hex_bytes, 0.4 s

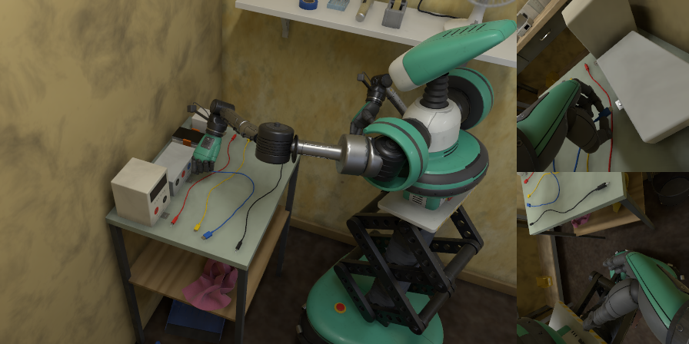R 424 978 1253, 7 24 -97, -62 77 15, 96, tips 15 -12 123, 21 106 124, 4 106 125, -13 107 122, -28 104 102. L -127 1063 1143, -5 100 2, 40 0 92, 3, tips 18 -34 106, 18 -58 108, 7 -45 64, -10 -43 57, -22 -41 52. Base. Camera 1901, 4 68 73, 100 -6 0

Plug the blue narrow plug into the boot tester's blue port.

8008008008008008000008008008008008008008008008008008008008008008008A67F28087F7806829FFF800800800800800800800800800800800800800800800800800800
